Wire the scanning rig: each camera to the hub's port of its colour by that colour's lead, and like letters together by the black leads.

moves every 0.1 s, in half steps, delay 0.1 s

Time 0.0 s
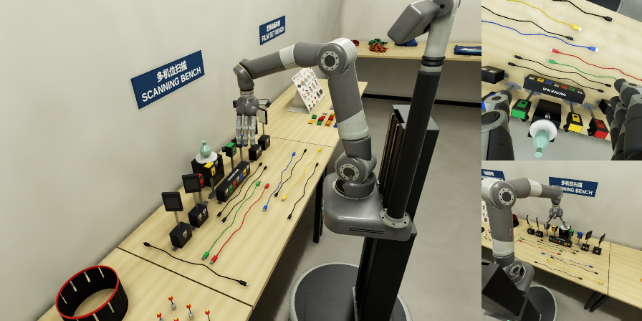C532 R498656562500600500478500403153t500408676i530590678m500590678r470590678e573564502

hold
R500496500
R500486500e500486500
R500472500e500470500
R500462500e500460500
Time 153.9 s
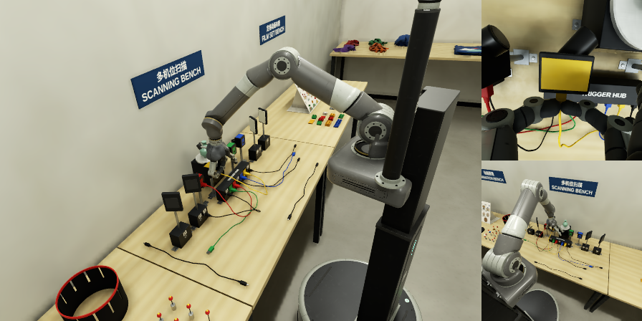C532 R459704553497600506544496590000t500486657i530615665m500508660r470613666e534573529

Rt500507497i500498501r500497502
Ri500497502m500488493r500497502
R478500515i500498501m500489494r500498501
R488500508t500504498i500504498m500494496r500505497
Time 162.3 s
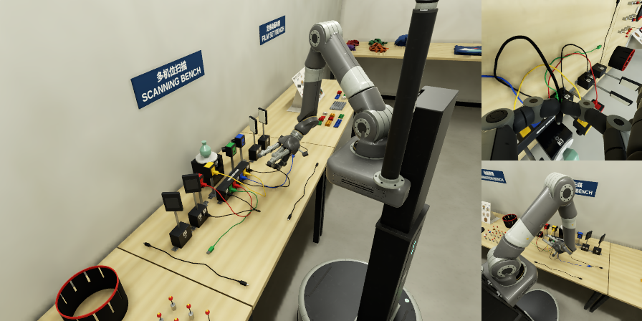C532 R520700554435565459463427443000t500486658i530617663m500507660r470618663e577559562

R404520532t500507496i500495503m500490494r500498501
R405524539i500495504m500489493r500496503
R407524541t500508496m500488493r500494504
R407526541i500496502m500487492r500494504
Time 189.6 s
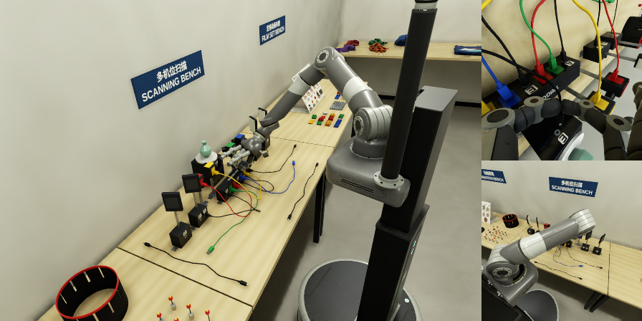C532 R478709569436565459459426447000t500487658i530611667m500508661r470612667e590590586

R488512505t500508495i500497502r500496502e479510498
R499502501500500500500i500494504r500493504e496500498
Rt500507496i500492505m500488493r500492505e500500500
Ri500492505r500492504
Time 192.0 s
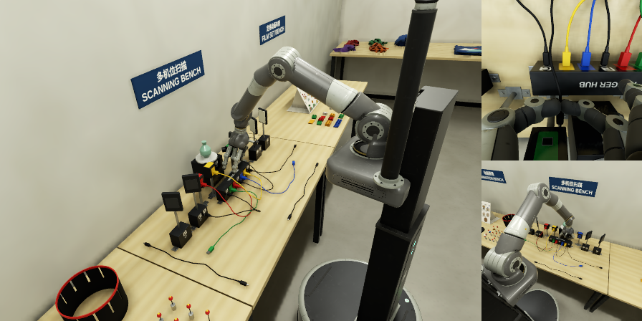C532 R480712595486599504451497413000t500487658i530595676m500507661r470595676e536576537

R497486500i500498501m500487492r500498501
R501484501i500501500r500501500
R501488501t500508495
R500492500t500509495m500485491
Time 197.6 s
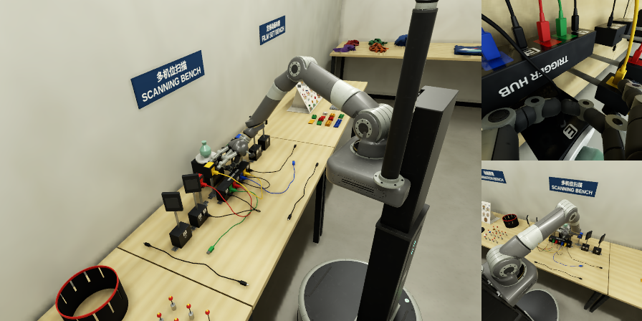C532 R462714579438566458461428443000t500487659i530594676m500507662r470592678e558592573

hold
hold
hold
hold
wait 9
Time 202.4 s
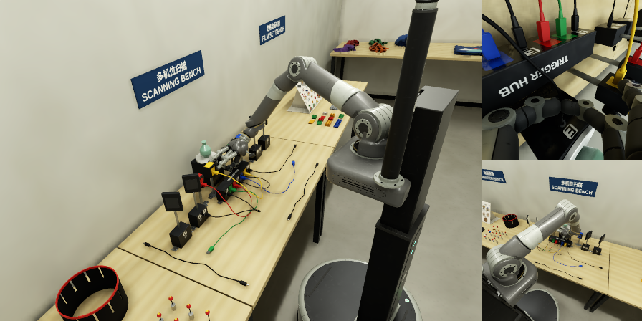C532 R462714579438566458461428443000t500487659i530594676m500507662r470592678e558592573

hold
hold
hold
hold
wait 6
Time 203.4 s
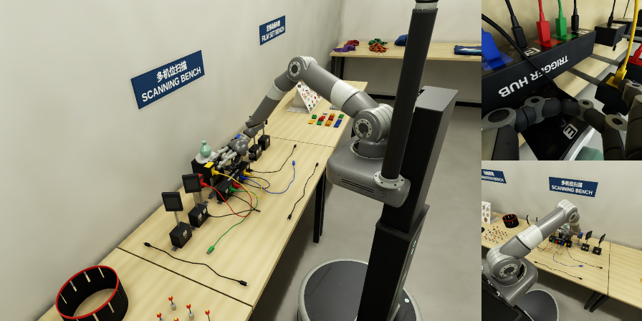C532 R462714579438566458461428443000t500487659i530594676m500507662r470592678e558592573

hold
hold
hold
hold
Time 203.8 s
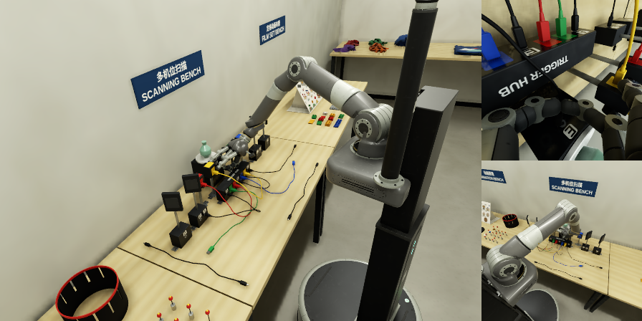C532 R462714579438566458461428443000t500487659i530594676m500507661r470592678e558592573

hold
hold
hold
hold
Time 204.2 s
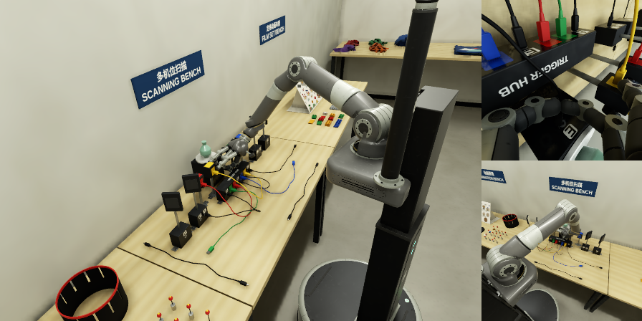C532 R462714579438566458461428443000t500487659i530594676m500507661r470592678e558592573

hold
hold
hold
hold
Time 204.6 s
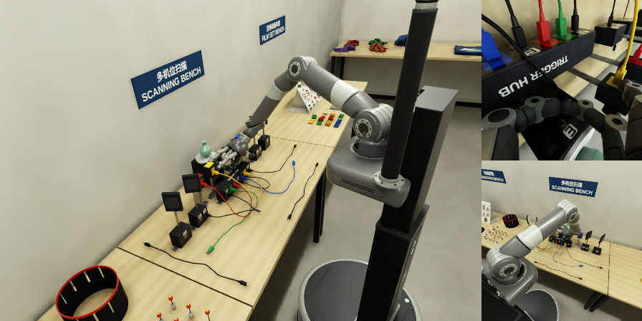C532 R462714579438566458461428443000t500487659i530594676m500507661r470592678e558592573

hold
hold
hold
hold
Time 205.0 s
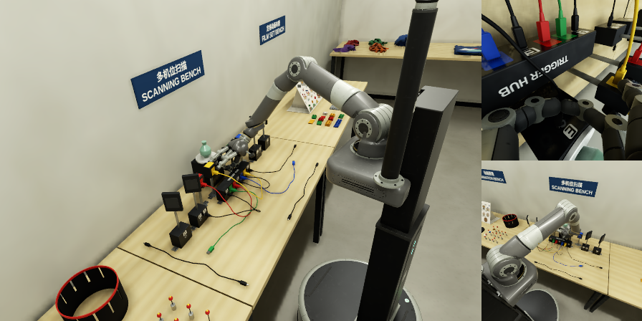C532 R462714579438566458461428443000t500487659i530594676m500507661r470592678e558592573

hold
hold
hold
hold
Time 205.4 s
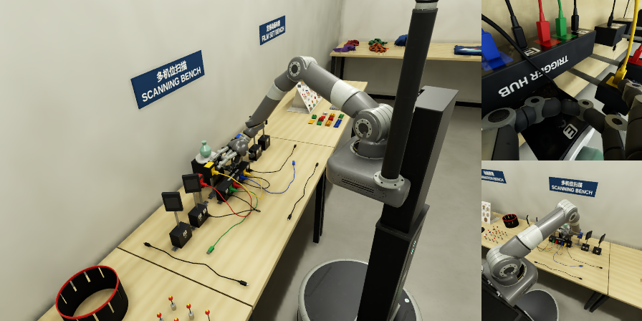C532 R462714579438566458461428443000t500487659i530594676m500507661r470592678e558592573

hold
hold
hold
hold
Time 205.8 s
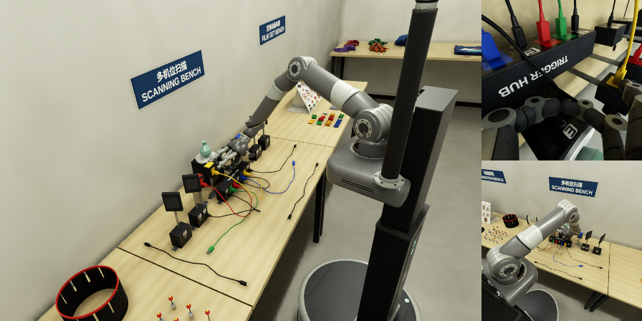C532 R462714579438566458461428443000t500487659i530594676m500507661r470592678e558592573

hold
hold
hold
hold
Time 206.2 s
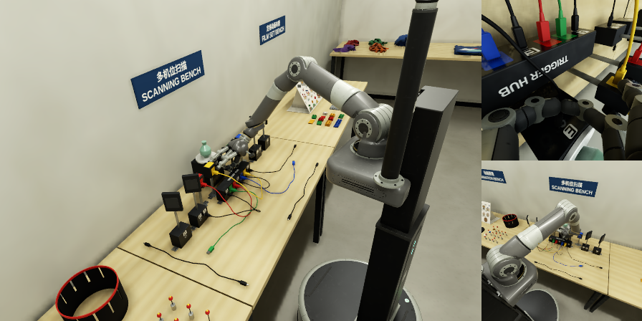C532 R462714579438566458461428443000t500487659i530594676m500507661r470592678e558592573

hold
hold
hold
hold
hold
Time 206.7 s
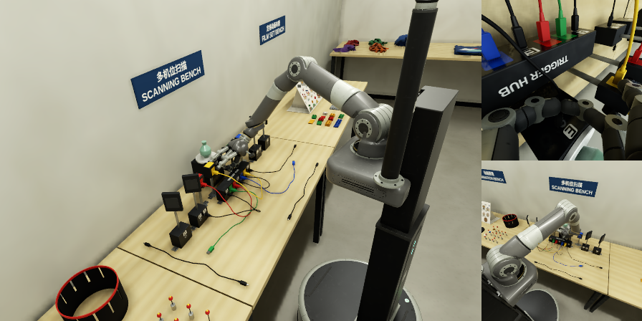C532 R462714579438566458461428443000t500487659i530594676m500507661r470592678e558592573

hold
hold
hold
hold
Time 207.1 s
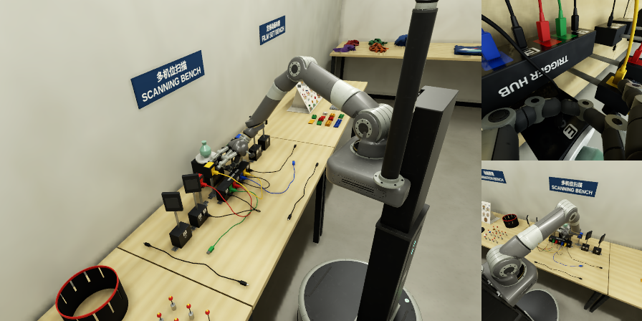C532 R462714579438566458461428443000t500487659i530594676m500507661r470592678e558592573

hold
hold
hold
hold
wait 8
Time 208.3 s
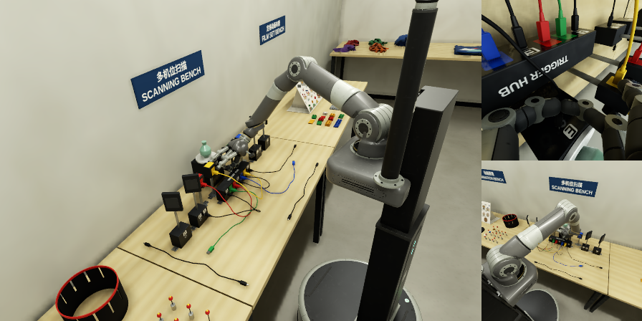C532 R462714579438566458461428443000t500487659i530594676m500507661r470592678e558592573

hold
hold
hold
hold
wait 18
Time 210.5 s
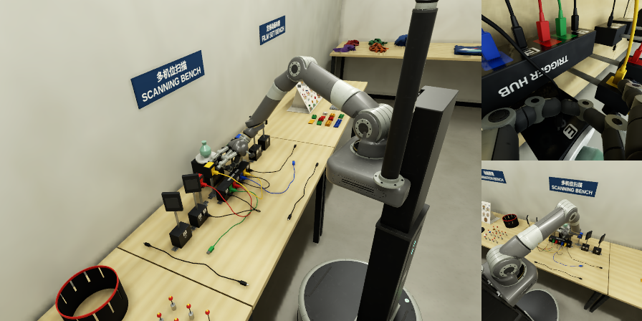C532 R462714579438566458461428443000t500487659i530594676m500507661r470592678e558592573

hold
hold
hold
hold
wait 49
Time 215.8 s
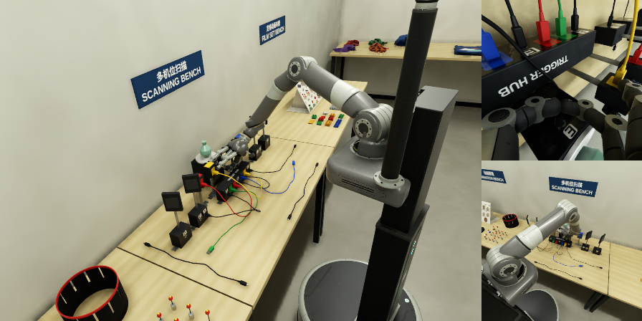C532 R462714579438566458461428444000t500488659i530594676m500507662r470592678e558592573

hold
hold
hold
hold
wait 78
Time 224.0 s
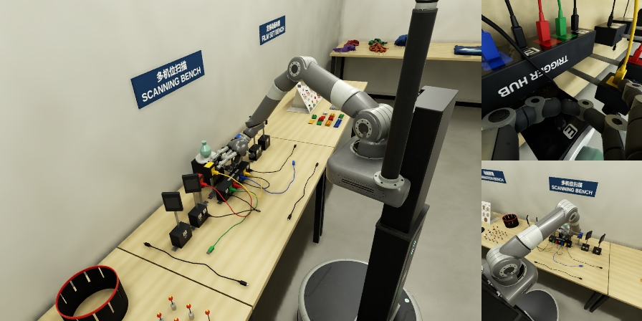C532 R462714579438566459460428444000t500488659i530594676m500507662r470592678e558592573

hold
hold
hold
hold
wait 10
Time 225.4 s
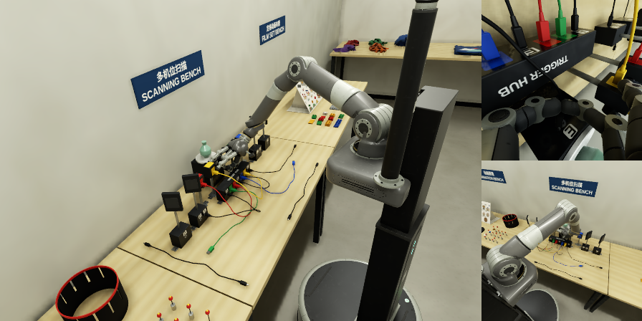C532 R462714579438566459460428444000t500488659i530594676m500507662r470592678e558592573

R507498493
R519494491
R532492487
R542490483
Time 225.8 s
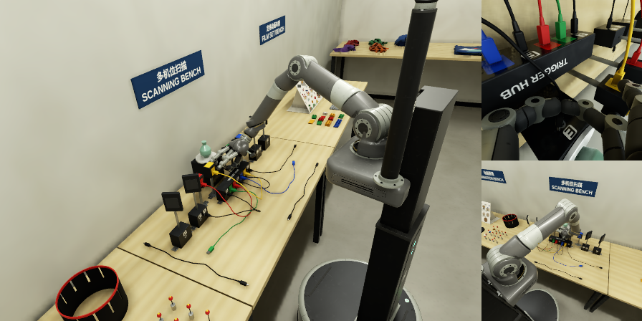C532 R464713578438567458460428443000t500488659i530594676m500507662r470593677e559591573

R550492478t500515490m500477483r500500499e532472508
R553494475t500511493i500498501m500482488r500498501
R535498484t500508495i500497501m500487492r500497501
R512500495t500507496i500500501m500489494r500501500
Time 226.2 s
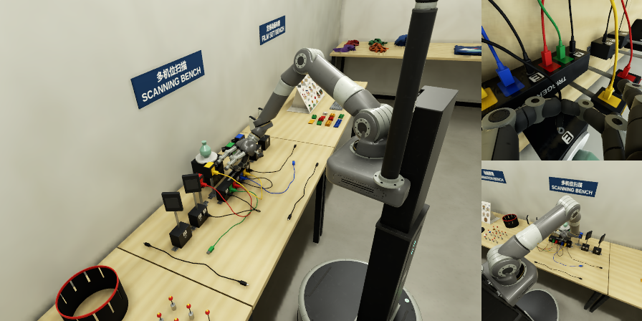C532 R475712573438567458461428443000t500488659i530594676m500507662r470593677e566584574

Rt500505497i500507497m500493495r500507497
Ri500511495m500492495r500511495
Rt500506496i500509495m500491494r500510495
Rm500490494
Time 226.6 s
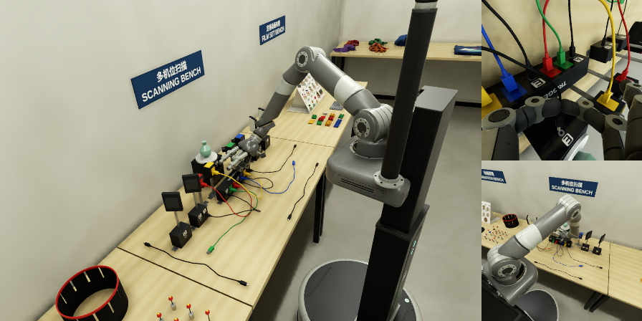C532 R476712573439567458461428443000t500487659i530599675m500507662r470599675e567584574

R504498496
R526494487503506497500t500507496i500499501m500489493r500499500
R553492483504514493500t500508495i500497502m500488492r500497501
R574496494509528486500i500495502m500487492r500495502
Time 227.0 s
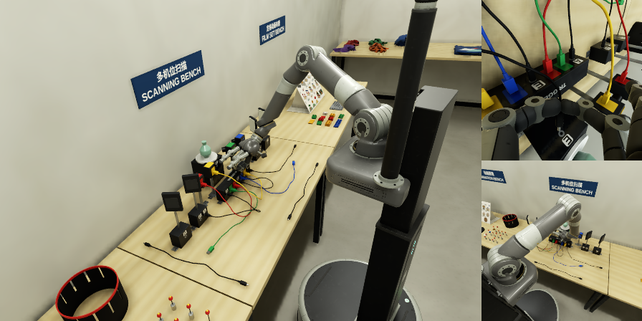C532 R478711572439568460459429443000t500487659i530604672m500507662r470604672e568581574

R582506506512538478500
R579514514511542473500t500509494i500499500m500486491r500499501
R572518518508544473500i500502499m500485490r500501500
R565518516505542473500t500510494i500503499m500484490r500502499
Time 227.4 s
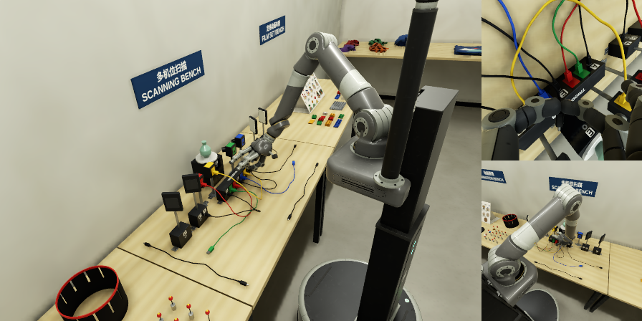C532 R495712573441579482435441452000t500487659i530599674m500507662r470600674e577569571

R559518516504540475500i500503499m500484489r500503499e477470464
R556516516501540475500t500511493i500503499m500483489r500503498e458470452
R555516517498544472500m500482488e460476458
R559516522495546472500t500512493
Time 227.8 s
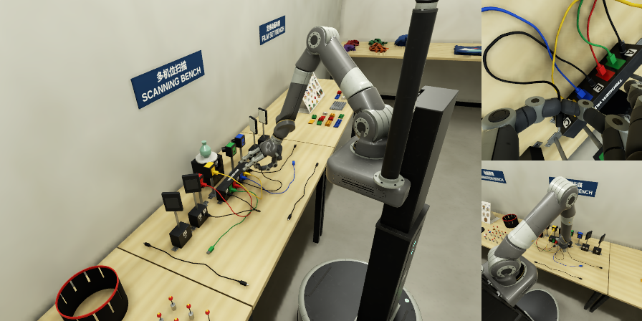C532 R510717577455589500413457476000t500488659i530603672m500507662r470603672e575563564

R561518525493546471500t500512492i500499500m500481487
R563520523490546474500r500499501
R564520525488548476500t500513492i500498501m500479486r500498501
R573522528485548475500
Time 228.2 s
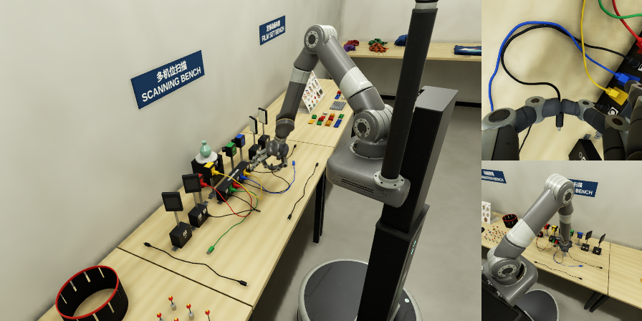C532 R524721582477597507404476512000t500488659i530602672m500507662r470603672e574562563

R581524528482548478500t500514491i500498501m500478485r500497501
R589526531485536484500t500514490i500497501m500477483r500498501
R594530533492520491500t500515490i500497501r500498502
R587530528497508497500t500513491i500497502m500479485r500496502
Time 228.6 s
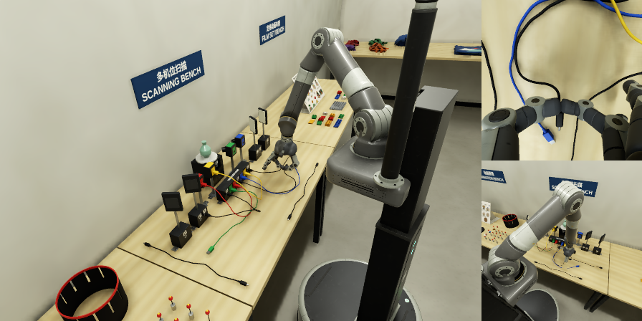C532 R543726588494600500411495546000t500488659i530600674m500507662r470600673e583567572

R576530522t500510493i500495503m500484489r500494503
R555528517500500500500t500508494m500486491
R532528511
R517524506i500499500
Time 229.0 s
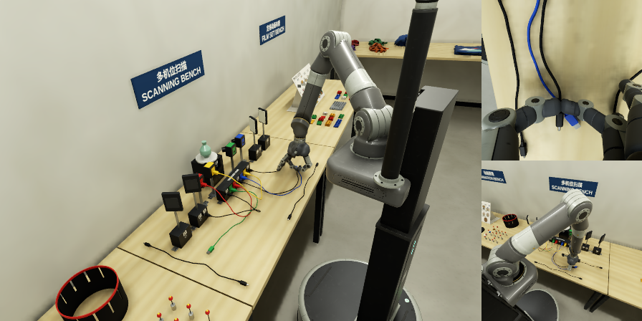C532 R559733593495600498413496549000t500488659i530595676m500507662r470595676e592572577

R504518502t500509495
R501514499t500505496i500505498m500492494r500504498
R501512501t500496498i500511495m500504497r500513493
Rt500488500i500515492m500515498r500517490
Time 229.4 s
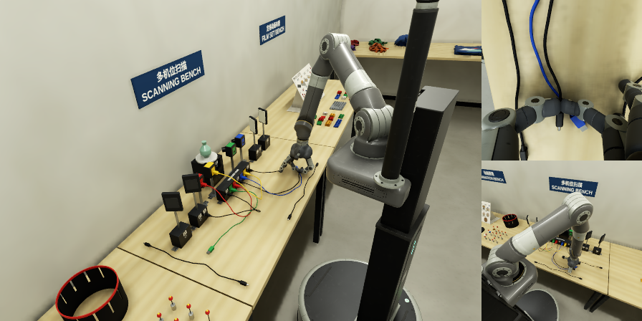C532 R562736594493600500413494549000t500488659i530596675m500507662r470598675e591573578

R497506500t500486501i500524483m500517499r500521486
Rt500490500m500514501r500517487
Ri500514488m500509501
Ri500505495m500506501r500503497
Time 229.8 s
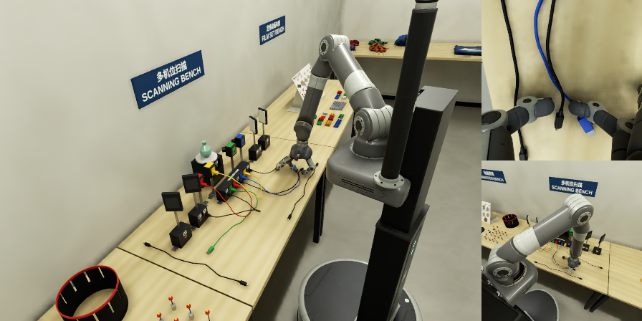C532 R562738594494600499413496549022t500476659i530620661m500522659r470622659e591575579

Ri500502499r500503497
hold
R500498500m500501500
R500482500
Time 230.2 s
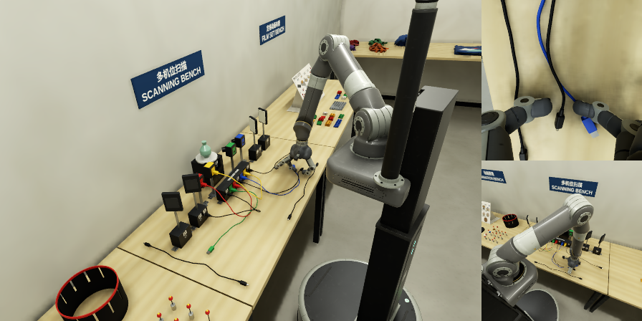C532 R562738594495600499413496549029t500474658i530625656m500526660r470622659e591575579

R500464500m500499500
R500468500506500497500m500498500e498472480
R501486499512500495500m500497500
R500494500514502495500
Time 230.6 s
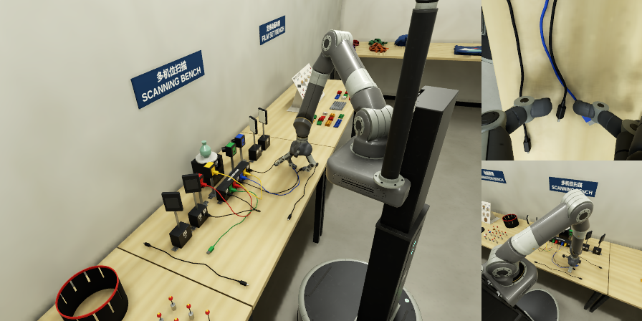C532 R562732594496600501413496549029t500474658i530625657m500526660r470622659e592570576

R499494501514502495500
R501494501514502495500
R503494503514502495500
R501496501513500493500
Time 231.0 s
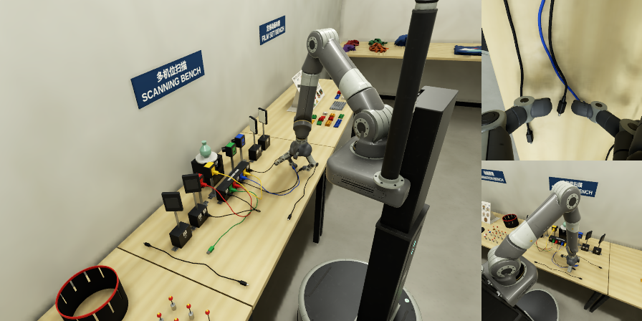C532 R562731595499599511414494550027t500474658i530625657m500524660r470622659e574566567

R500496500514500492500
R501494501516502493500
R499494501516502493500
R501494501519500494500e415528423
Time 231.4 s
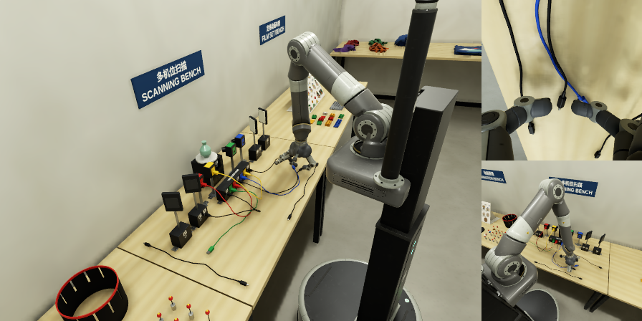C532 R562730595503598521414492550027t500474658i530625657m500524660r470622659e553568552

R503494503520500492500
R503494503522502491500
R500494503524502491500e416554398
R503492503529502490500e420564388
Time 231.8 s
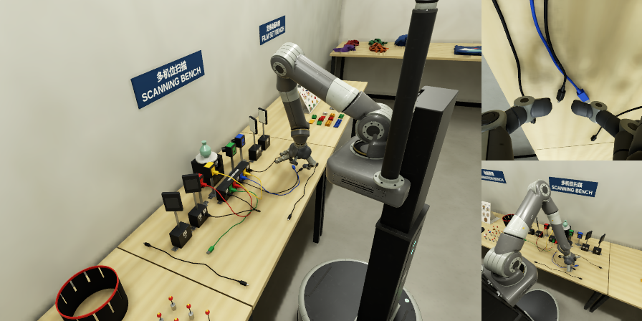C532 R563728596509593535414489550027t500474658i530625657m500524660r470622659e536574535

R503492503524502491500e440556406
R501496501514500495500e471532451
hold
hold
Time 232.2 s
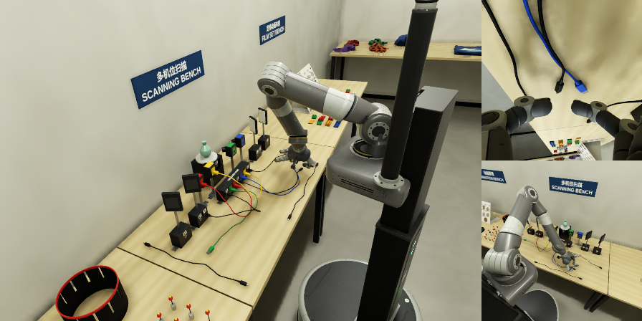C532 R563726597514586549414486549027t500474658i530625657m500524660r470622659e524584518

hold
hold
hold
R500502497
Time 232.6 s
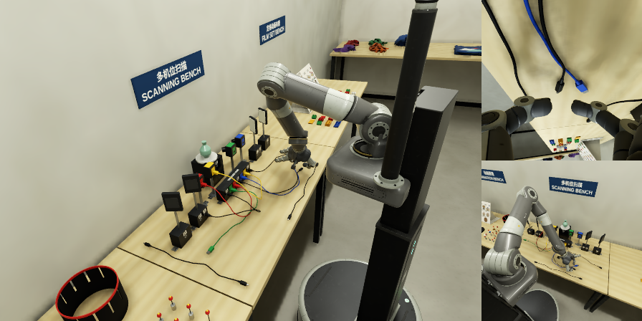C532 R563727597514586550414486548027t500474658i530625657m500524660r470622659e524585518

hold
hold
hold
R498516510501522499500
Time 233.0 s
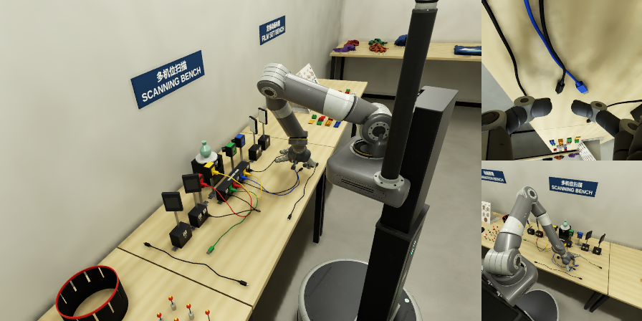C532 R563727597514586550414486548027t500474658i530625657m500524660r470622659e524585517

R495532515501540499500
R495538510501528499500
R500534503
R501524499500502500500
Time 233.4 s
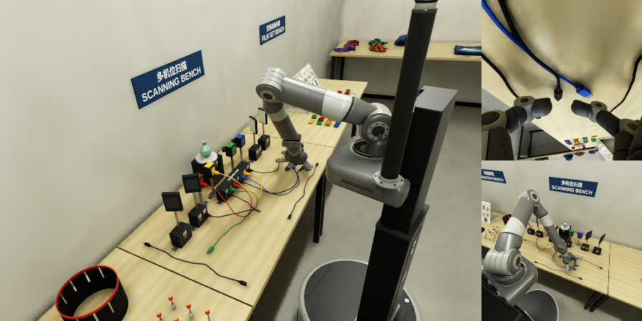C532 R563733599524585547424486564027t500474658i530625657m500524660r470622659e522590519

R500518500t500503500m500496500r500502498
R500510500t500504500m500495500
Rt500504500m500495500
Rt500504500m500495500r500503497
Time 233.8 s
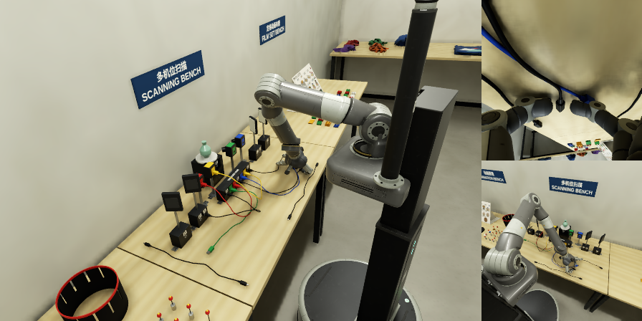C532 R563737599525585547425487564022t500476658i530625657m500521660r470621660e521594520

Rm500495500
Rt500503500m500495500
Rt500504500m500495500
Rt500504500m500495500
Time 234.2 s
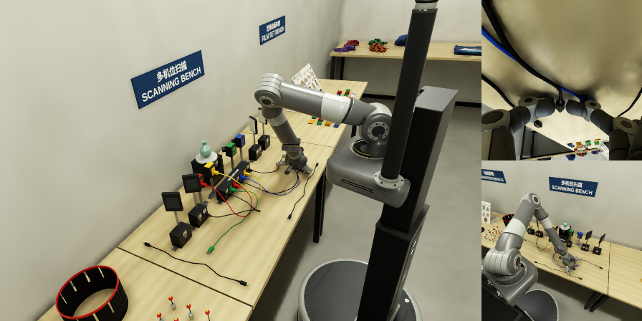C532 R563737599524585547425486564013t500479658i530625657m500515660r470621661e521594520

Rt500505499m500495500
Rt500501498i500499501m500496498
Rt500505496i500494505m500491494r500501499
Rt500508494i500493506m500485490r500497503
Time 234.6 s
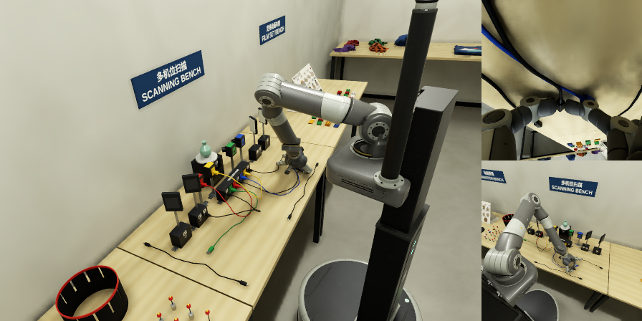C532 R563737599524585547425486564009t500481659i530625657m500514661r470621661e521594520

Rt500509494i500492506r500493505
R500492500t500511495i500492506m500484491r500492506
R500484500i500492506r500492506
R500474500i500492505r500492505
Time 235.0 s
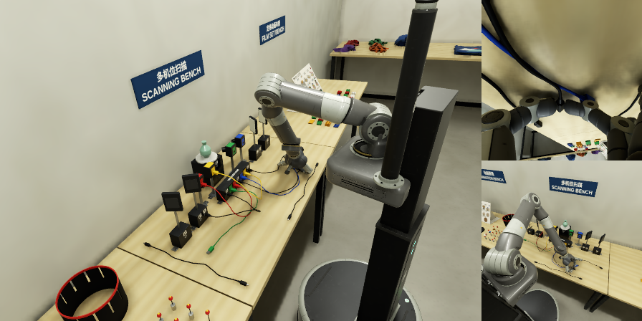C532 R563736599524585547425486564009t500481658i530616664m500513660r470614666e521594520

R500466500t500510494i500492505r500495503
R500462500i500492505
R501464501i500492505r500495503
R503478500i500492505
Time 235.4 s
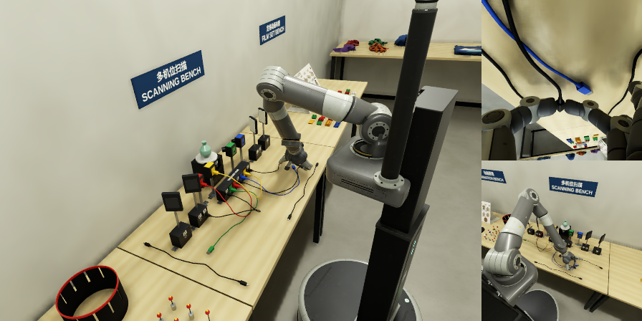C532 R563729599524585547424486564009t500481659i530606670m500513661r470607671e523587519

R500492500i500493503m500484490r500495503
hold
hold
R479488495501494501500i500498501
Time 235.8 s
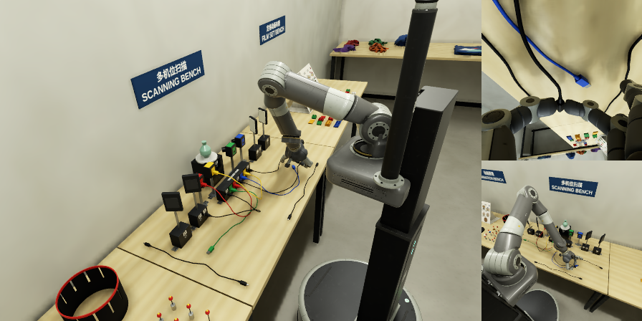C532 R563726599524585547425486564009t500481659i530597675m500513660r470602674e525584518

R455476490503486503500
R433472481508472506500
R419478477512458510500
R413482477512452513500
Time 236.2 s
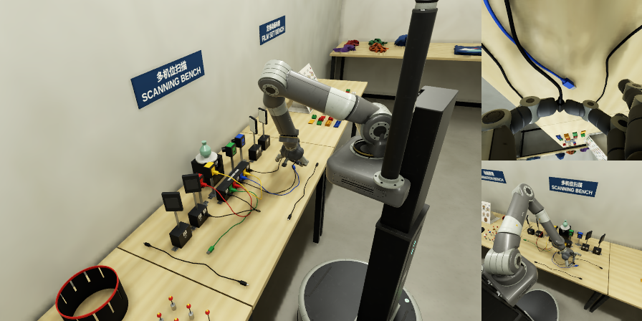C532 R554722597516584551418483554009t500481659i530595676m500513660r470601674e524581510

R419484480511450515500e488520437
R426488482509450516500e489522459
R428488482508450517500e493520484
R431488485506448519500e494516508
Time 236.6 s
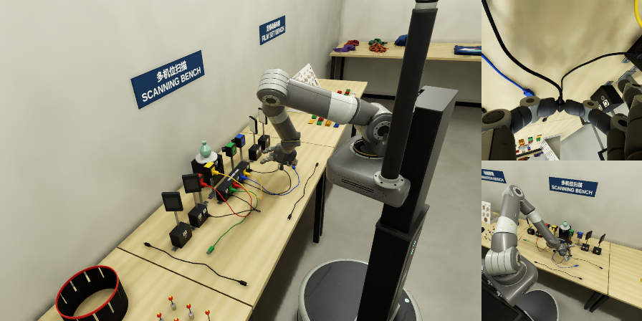C532 R535718592486580559406470519009t500481659i530595676m500513660r470601674e522584496

R434490485505448520500e495514530
R435490486502450520500e497510549
R435490486499450520500e499508561
R435490486496450520500e503508571
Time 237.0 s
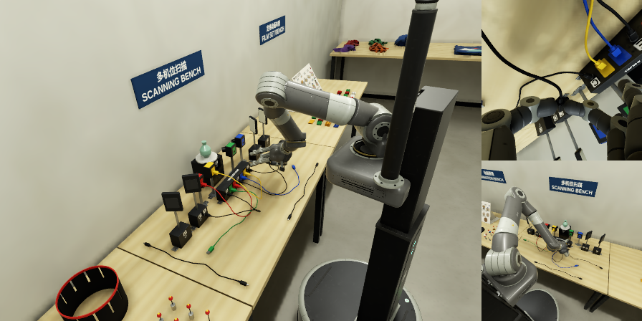C532 R518715588454573550412457481009t500481659i530595676m500513660r470601674e521587501

R435490486495450518500e507508575
R432488489494450520500e510506578
R432488489491448519500e511512580
R430488489488448517500e513518575
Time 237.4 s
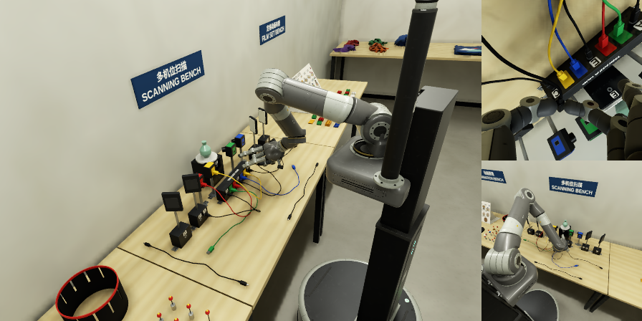C532 R503713584429566525431445452009t500481659i530595676m500513660r470601674e522588515

R424488489487450515500e512520566
R418490489487450515500e511526561
R415492491487452512500e509534557
R418496497487460509500e507536548
